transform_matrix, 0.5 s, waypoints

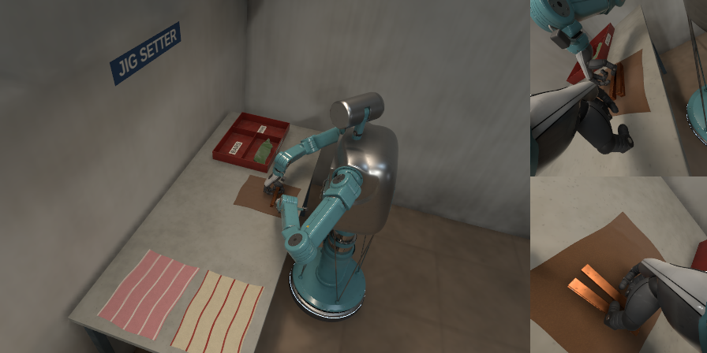R 389 -1 21, -42 -1 -91, 90 7 -42, 16, tips 17 25 106, 17 68 108, 7 43 74. L 317 165 53, 0 1 -100, -51 86 0, 16, tips 17 -25 106, 17 -68 108, 6 -43 74. Base. Camera 117 1285 1292, 19 -73 -66, -95 -31 6
right matrix: -0.069 0.903 -0.424 0.389 0.997 0.071 -0.011 -0.001 0.020 -0.424 -0.906 0.021; gripper: 0.016; thumb: 0.017 0.025 0.106; index: 0.017 0.068 0.108; middle: 0.007 0.043 0.074
left matrix: -0.861 -0.508 0.000 0.317 -0.508 0.861 0.005 0.165 -0.002 0.004 -1.000 0.053; gripper: 0.016; thumb: 0.017 -0.025 0.106; index: 0.017 -0.068 0.108; middle: 0.006 -0.043 0.074
base: 0.000 0.000 0.000

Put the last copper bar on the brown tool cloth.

right matrix: -0.069 0.903 -0.424 0.389 0.997 0.071 -0.012 -0.009 0.020 -0.424 -0.905 0.045; thumb: 0.017 0.025 0.107
left matrix: -0.861 -0.508 0.000 0.317 -0.508 0.861 0.005 0.164 -0.003 0.005 -1.000 0.052; thumb: 0.017 -0.025 0.107
